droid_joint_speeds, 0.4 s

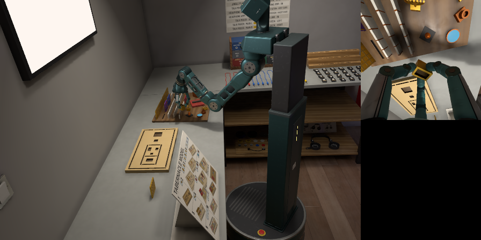R joints -9 35 104 -10 -103 -160, 557 70 120, -4 10 -99, -97 25 6, 27, tips 0 -21 152, 19 11 152, -19 11 152. Torso joints 605. Base. Camera -633 1379 992, 60 -64 -48, -77 -63 -11

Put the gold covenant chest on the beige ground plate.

[-0.49, 0.00, -0.01, -0.03, 0.01, 0.03, 0.92, 0.000, 0.000, 0.000, -0.002, -0.001, -0.003, 0.000, 0.004, 0.001, 0.000, 0.000, 0.000, 0.000]
